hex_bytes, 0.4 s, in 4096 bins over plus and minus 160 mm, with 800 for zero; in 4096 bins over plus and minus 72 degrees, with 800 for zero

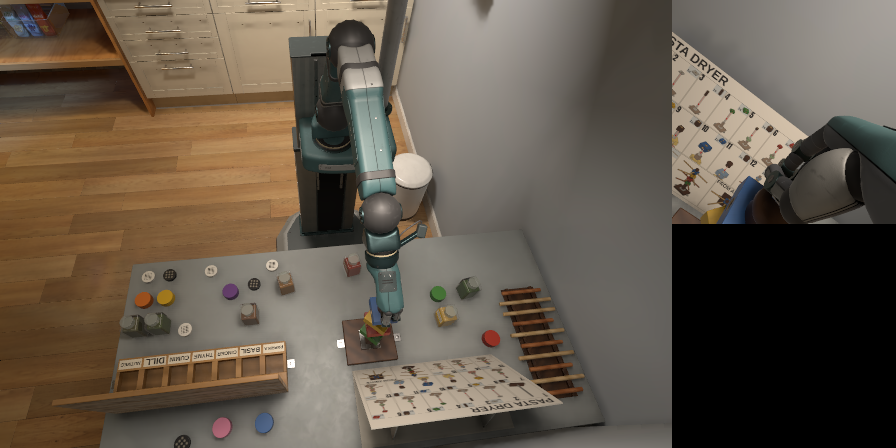R 139 764 244, 8 100 0, 5 -1 -100, 0, tips 31 56 112, 21 57 123, 3 59 124. Base. Camera 1115, 3 86 51, 100 -3 0

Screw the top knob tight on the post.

7EC7FB7FE800800800FFF7B67FA8208007D47F680A7C17E3804800800
